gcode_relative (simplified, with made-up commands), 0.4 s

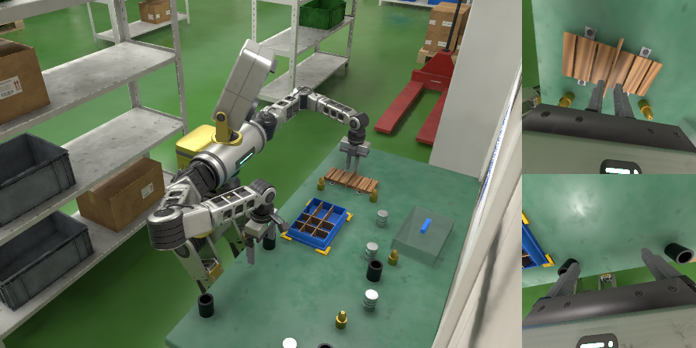R 291 -201 142, 0 0 -100, 0 -100 0, 110. L 343 444 83, 0 0 -100, 100 6 0, 19. Base. Camera 758 -1018 1059, -41 71 -57, 86 51 1

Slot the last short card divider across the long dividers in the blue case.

T2 G91 G1 X0.1 Y8.0 Z-16.7 A-0.2 B-0.1 C-2.5 S18.9
